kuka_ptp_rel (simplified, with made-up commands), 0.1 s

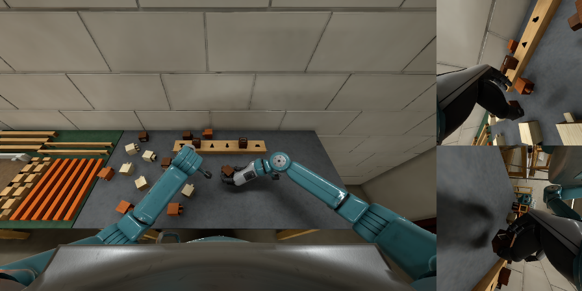R joints 25 33 -50 92 93 -50 -135, 399 -48 61, 56 53 -64, -69 72 0, 34, tips 16 21 124, 21 70 125, 4 70 125. L joints 15 7 -37 107 -24 -91 21, 437 145 95, 2 40 -91, -100 8 1, 60, tips 15 -10 125, 21 -84 126, 4 -84 125. Torso joints 431. Base. Camera 107 0 640, 61 0 -79, 0 -100 0

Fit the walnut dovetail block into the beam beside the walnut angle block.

R: PTP_REL {A1 -0.18, A2 1.67, A3 -0.30, A4 3.10, A5 -2.68, A6 1.67, A7 5.80}
R: GRIP(19.6)
L: PTP_REL {A1 0.99, A2 0.39, A3 0.00, A4 -0.87, A5 0.32, A6 -1.07, A7 2.52}
L: GRIP(59.6)
